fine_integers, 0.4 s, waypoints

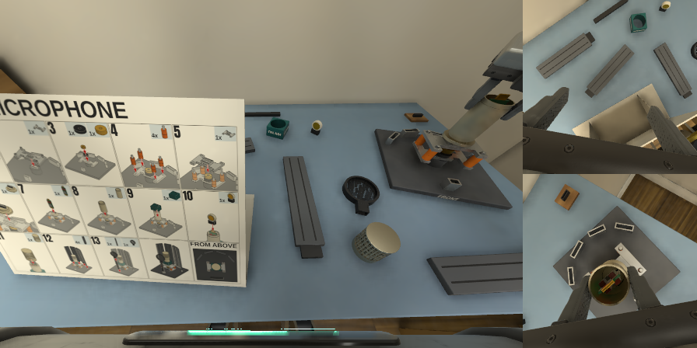R 452 -470 177, 28 -26 -92, -69 -72 0, 48. L 464 197 361, 18 -18 -97, -71 -70 0, 110. Base. Head 0 50. Camera 117 0 363, 64 0 -77, 0 -100 0
45160,-46976,17748,27351,-11030,5411,4844,46405,19670,36076,27894,-11641,3688,11000,0,0,0,9,8717

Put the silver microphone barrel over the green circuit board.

45147,-46977,17567,27353,-11030,5418,4406,46397,19678,36077,27893,-11642,3691,11000,-4,-1,2,7,8717
